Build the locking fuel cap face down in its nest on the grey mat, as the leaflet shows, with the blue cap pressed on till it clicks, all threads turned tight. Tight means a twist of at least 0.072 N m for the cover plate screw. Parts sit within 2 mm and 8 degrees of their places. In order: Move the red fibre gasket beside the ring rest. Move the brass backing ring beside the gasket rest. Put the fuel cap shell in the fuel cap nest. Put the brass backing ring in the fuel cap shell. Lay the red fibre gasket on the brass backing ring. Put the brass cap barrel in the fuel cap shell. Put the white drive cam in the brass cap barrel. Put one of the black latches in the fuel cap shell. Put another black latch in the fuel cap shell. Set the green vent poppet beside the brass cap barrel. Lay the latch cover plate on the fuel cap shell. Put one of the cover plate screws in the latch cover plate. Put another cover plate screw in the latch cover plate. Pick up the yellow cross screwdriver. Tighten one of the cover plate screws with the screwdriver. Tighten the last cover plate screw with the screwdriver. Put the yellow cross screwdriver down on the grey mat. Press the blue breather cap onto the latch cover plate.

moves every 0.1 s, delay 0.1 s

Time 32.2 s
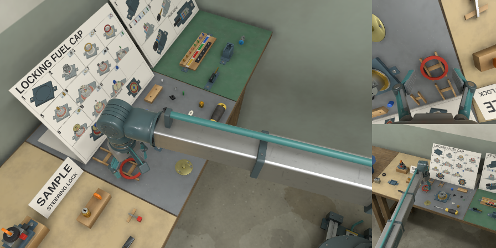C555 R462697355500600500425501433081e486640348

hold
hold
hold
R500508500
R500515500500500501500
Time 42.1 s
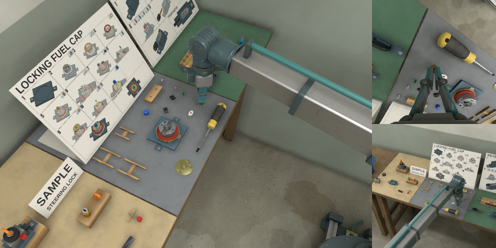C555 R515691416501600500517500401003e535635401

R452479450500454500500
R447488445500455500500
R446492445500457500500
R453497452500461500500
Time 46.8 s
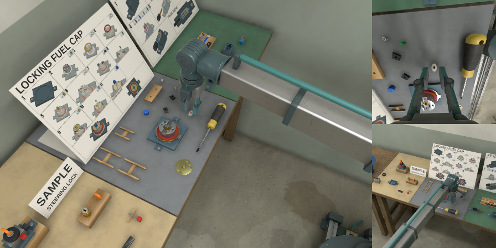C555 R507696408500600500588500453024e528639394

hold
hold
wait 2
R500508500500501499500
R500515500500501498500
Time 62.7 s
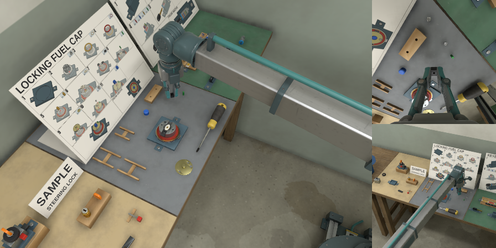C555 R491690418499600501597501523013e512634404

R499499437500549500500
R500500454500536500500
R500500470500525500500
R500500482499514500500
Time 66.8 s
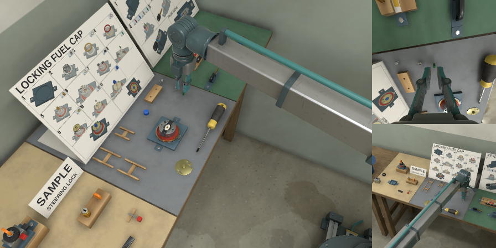C555 R500693430500600500584500445015e520637415

R500502500
hold
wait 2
R501509500
R501518500500500501500
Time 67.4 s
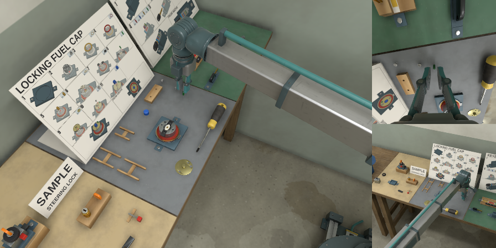C555 R500694430500600500583500445015e520638415

R501518500
hold
R500505500
hold
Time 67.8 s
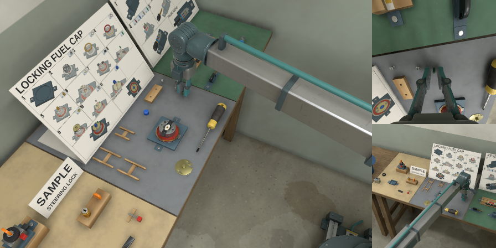C555 R501699430499600500583501445015e521642415

R500501500
R500500500500500500485
hold
hold
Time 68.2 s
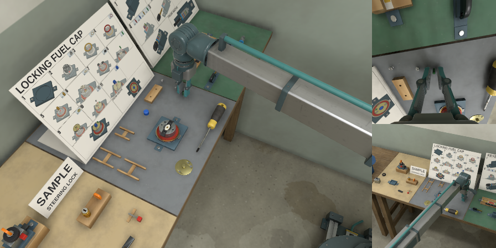C555 R501699430499600500583501445015e521642415

hold
hold
hold
hold
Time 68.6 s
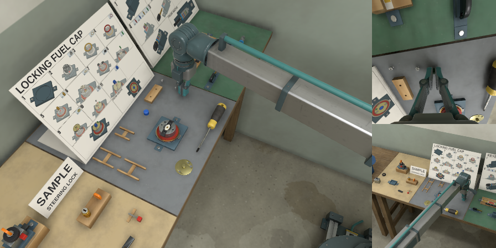C555 R501699430499600500583501445005e521642415

hold
R500490500
R499478497500499500500
R494467485500497500500
R488463470500495500500
R481471452500494500500
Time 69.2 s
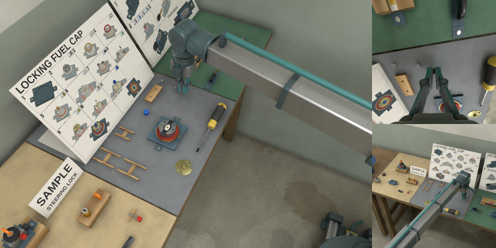C555 R500694429499600500584501446005e520638414

R476483440500494500500
R473494433500494500500
R473498432500494500500
R477500441500495500500
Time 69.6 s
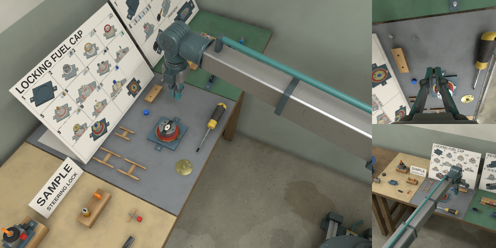C555 R494687413499600500587501451005e515631399

R482500452500496500500
R488501467499497500500
R492501479
R495501488
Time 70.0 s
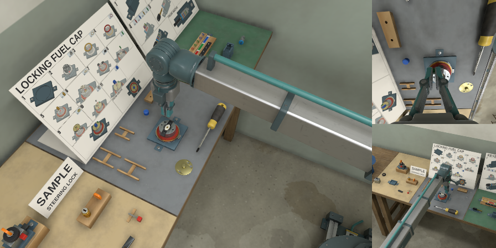C555 R487687396499600501590501455005e510631384

R497500493
hold
hold
hold
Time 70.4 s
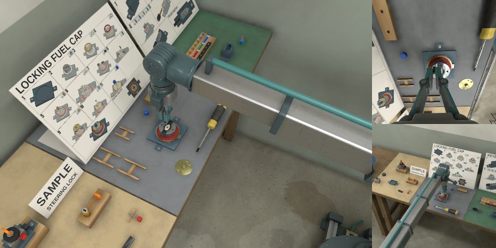C555 R486687393499600500590500456005e509632382

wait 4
R500505500
R500510500501500500500
R500514500
R500513500
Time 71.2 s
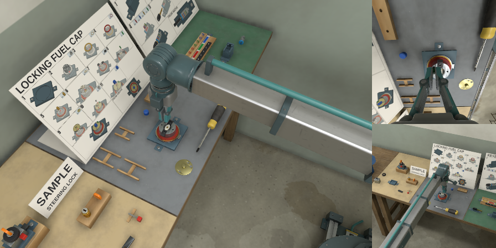C555 R486688393499600500590500456005e509632382

R500509500
hold
hold
hold
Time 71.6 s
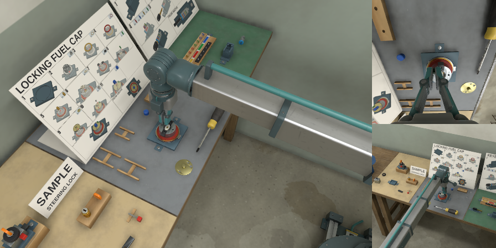C555 R486692393499600501590501456005e509635381

hold
R500500500500500500510
R500500500500500500507
hold
hold
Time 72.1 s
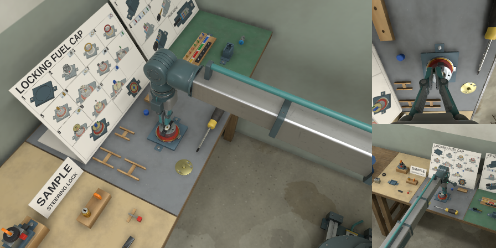C555 R486692393499600501590501456008e509636381

hold
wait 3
R500489499500502500500
R502479495500505500500
R510476477500513500500
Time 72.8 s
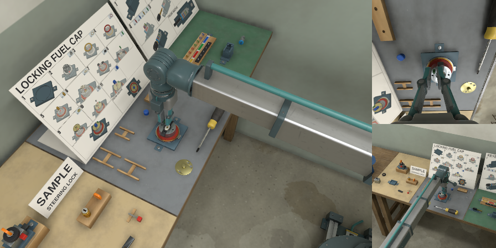C555 R486691393499600501590501455013e509635381

R518481457500520500509
R526490439500525500500
R530496431500528500500
R531504429499529500500
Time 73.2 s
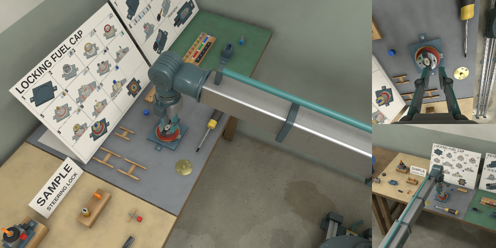C555 R492685380499600501579501438022e513630372

R530511433499530500500
R523521447499527499500
R515528464499523499500
R508527481499516499500
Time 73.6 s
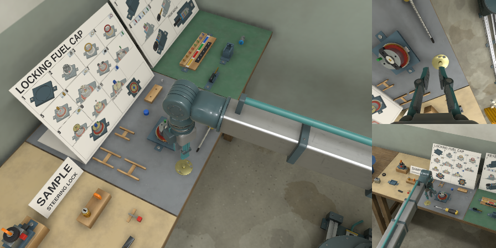C555 R500688360500600501556501417022e523632353

R503521492499511500500
R501513497
R500508499500503500500
R500504500
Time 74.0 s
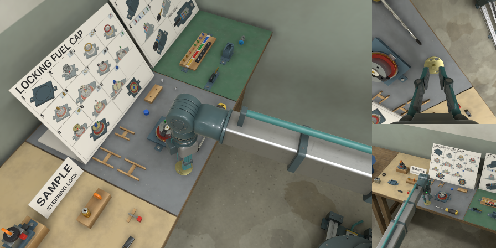C555 R502695357500600500546500411022e525638349

hold
hold
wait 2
R500509500
R500518501499500499500
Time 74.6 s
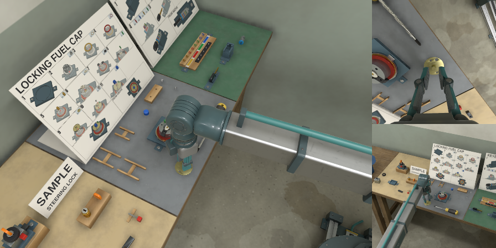C555 R502696357500600500545500411022e525639349

R500518501
R500512501
hold
hold
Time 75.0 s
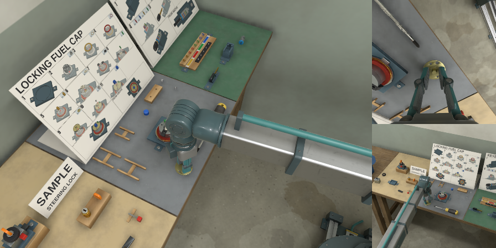C555 R502701358501600499545499411022e525643349

R500501500500500500484
hold
R500500500
hold
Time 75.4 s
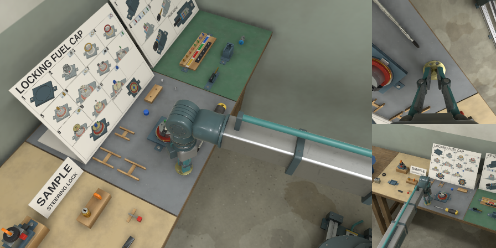C555 R502701358501600499545499411011e525643349

hold
hold
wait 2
R500489500500490500500
R500477501500478500500
